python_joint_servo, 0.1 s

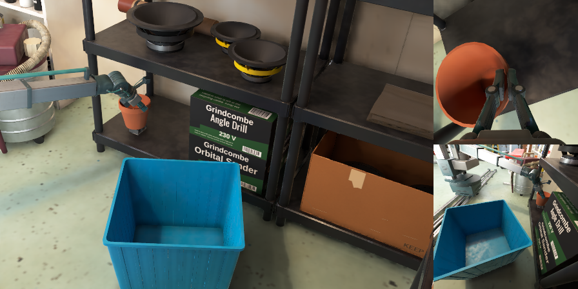R joints 23 81 224 226 16 -45 -8, 1022 -360 164, 63 -5 -78, -32 -93 -19, 4. Torso joints 103. Base. Camera -428 -1471 1264, 73 37 -58, 49 -87 6
arm.servo_j([0.396, 1.415, 0.224, 0.226, 0.277, -0.777, -0.132])
arm.gripper.move(0.004)
torso.move(0.103)
base.move(0.000, 0.000, 0.000)

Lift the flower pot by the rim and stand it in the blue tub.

arm.servo_j([0.436, 1.448, 0.197, 0.200, 0.321, -0.816, -0.165])
arm.gripper.move(0.000)
